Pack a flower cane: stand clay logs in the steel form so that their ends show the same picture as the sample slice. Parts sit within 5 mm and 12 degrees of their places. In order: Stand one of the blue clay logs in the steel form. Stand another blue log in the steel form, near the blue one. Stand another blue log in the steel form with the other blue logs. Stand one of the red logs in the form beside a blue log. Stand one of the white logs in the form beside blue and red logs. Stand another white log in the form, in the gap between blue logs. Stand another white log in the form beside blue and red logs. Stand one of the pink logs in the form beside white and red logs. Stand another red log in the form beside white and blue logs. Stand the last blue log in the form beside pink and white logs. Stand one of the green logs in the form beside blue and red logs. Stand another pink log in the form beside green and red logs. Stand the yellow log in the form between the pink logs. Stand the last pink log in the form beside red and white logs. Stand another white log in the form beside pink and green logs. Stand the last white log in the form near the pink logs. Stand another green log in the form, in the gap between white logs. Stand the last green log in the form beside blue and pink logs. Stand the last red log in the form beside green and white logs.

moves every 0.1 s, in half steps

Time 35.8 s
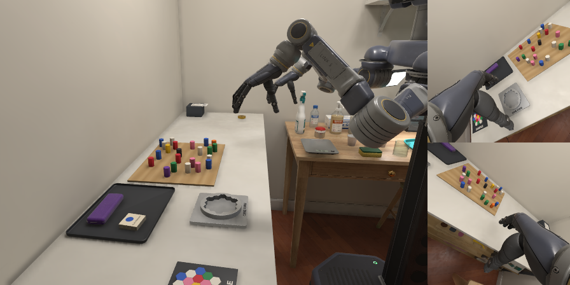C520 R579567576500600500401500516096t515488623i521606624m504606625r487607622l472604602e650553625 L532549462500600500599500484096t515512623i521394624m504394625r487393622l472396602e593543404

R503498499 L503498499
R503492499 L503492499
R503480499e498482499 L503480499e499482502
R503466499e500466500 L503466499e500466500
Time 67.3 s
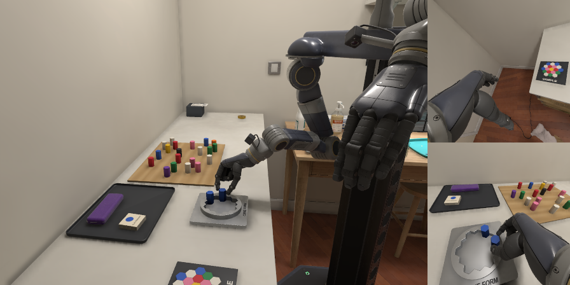C520 R508616460467585460423500564018t515525625i515570626m507545564r490543557l478541551e607598506 L554541344500600500579500561096t515512623i521394624m504394625r487393622l472396602e637535349

Rm500498507r500499505l500499504
Rm499499507r500497505l501498504
Rm499500505r500497504l500499504
R501490503m500500502r500498503l501499504
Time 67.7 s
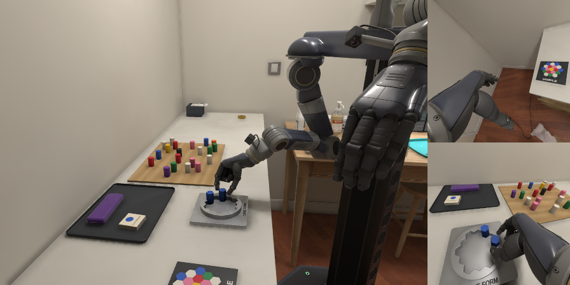C520 R508615460467585460423500564019t515523625i515571626m506543572r490540563l479539557e607598506 L554541344500600500579500561096t515512623i521394624m504394625r487393622l472396602e637535349

R501472503m500500502r500500502l500501503
R494454508r500500502l500500501
R484448521504498498500l500500501
R468458541505498496500r500500501
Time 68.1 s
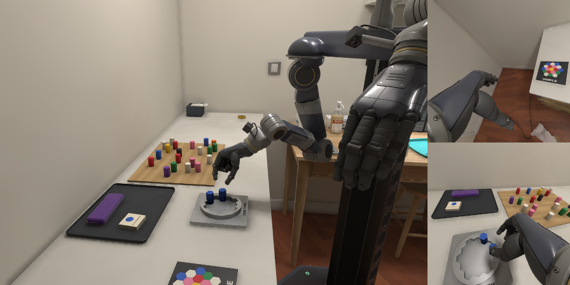C520 R505606463468586461423500564019t515523625i515571626m506543574r490540565l479539559e600601507 L554541344500600500579500561096t515512623i521394624m504394625r487393622l472396602e637535349

R450480565506498494500
R441494579510496492500
R438498584511496491500
R436498582511496491500
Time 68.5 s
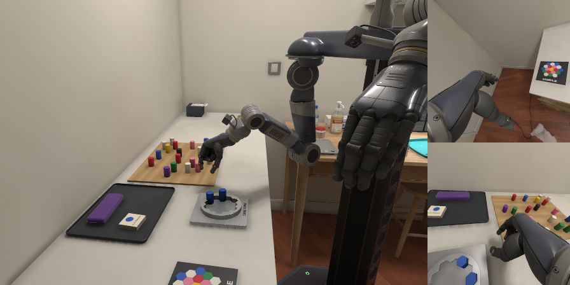C520 R492605480474591467421500562019t515523625i515571626m506543574r490540566l479539560e588603507 L553541344500600500579500561096t515512623i521394624m504394625r487393622l472396602e637535349

R436498582510496492500
R437498581513498492500
R437498581513498492500e424494539
R437498581513496492500
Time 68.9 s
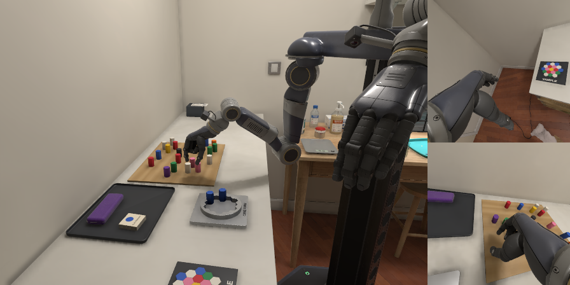C520 R478605498482595475420500559019t515523625i515571626m506543574r490540566l479539560e572603513 L553541344500600500579500561096t515512623i521394624m504394625r487393622l472396602e637535349

R438498584513496492500
R437498581513496492500
R437498581514496493500
R438496579514496493500
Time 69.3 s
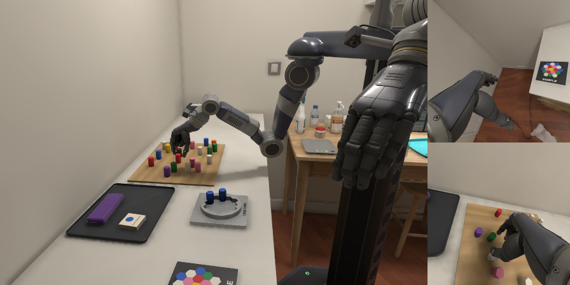C520 R464605516489598484417500556019t515523625i515571626m506543574r490540566l479539560e557599522 L553541344500600500579500561096t515512623i521394624m504394625r487393622l472396602e637535349

R438496579513498492500e443468544
R439498582513498492500e447464544
R439498582513496494500e450462536
R439498577511496495500e453462531
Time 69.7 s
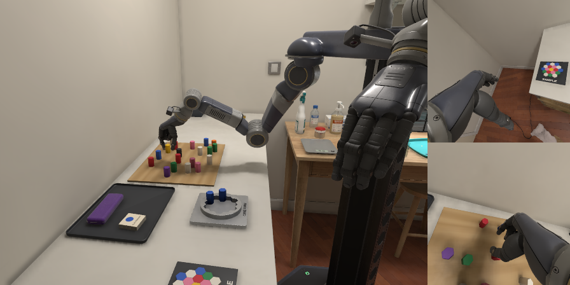C520 R450605534496600493416501554019t515523625i515571626m506543574r490540566l479539560e545591531 L553540344500600500579500561096t515512623i521394624m504394625r487393622l472396602e637535349

R442498574511498495500e454460530
R449500567509498497500
R458506553508498498500
R471514536506498499500
